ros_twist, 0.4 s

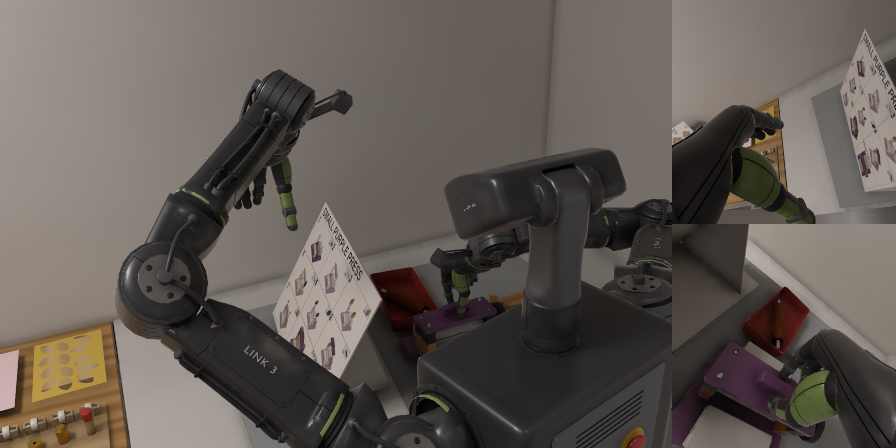R 447 -256 142, 1 2 -100, 97 -25 1, 11, tips 15 28 124, 15 65 126, 7 45 64, -10 43 57, -22 41 52. L 456 118 469, 0 0 -100, -100 0 0, 96, tips 15 12 123, 21 -106 124, 4 -106 125, -13 -107 122, -28 -104 102. Base. Camera -400 550 912, 75 -48 -45, -57 -82 -8

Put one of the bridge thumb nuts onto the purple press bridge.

right_twist: {linear: {x: 0.028, y: -0.023, z: 0.074}, angular: {x: 0.00, y: 0.00, z: 0.00}}
right_gripper: {position: 0.017}
right_thumb: {thumb_x: 0.000, thumb_y: -0.008, thumb_z: 0.000}
right_index: {index_x: 0.001, index_y: 0.013, index_z: 0.000}
right_middle: {middle_x: 0.000, middle_y: -0.003, middle_z: 0.013}
right_ring: {ring_x: 0.000, ring_y: -0.002, ring_z: 0.012}
right_little: {little_x: 0.002, little_y: -0.002, little_z: 0.010}
left_twist: {linear: {x: 0.000, y: 0.000, z: 0.000}, angular: {x: 0.00, y: 0.00, z: 0.00}}
left_gripper: {position: 0.096}
left_thumb: {thumb_x: 0.000, thumb_y: 0.000, thumb_z: 0.000}
left_index: {index_x: 0.000, index_y: 0.000, index_z: 0.000}
left_middle: {middle_x: 0.000, middle_y: 0.000, middle_z: 0.000}
left_ring: {ring_x: 0.000, ring_y: 0.000, ring_z: 0.000}
left_little: {little_x: 0.000, little_y: 0.000, little_z: 0.000}
cmd_vel: {linear: {x: 0.000, y: 0.000}, angular: {z: 0.000}}
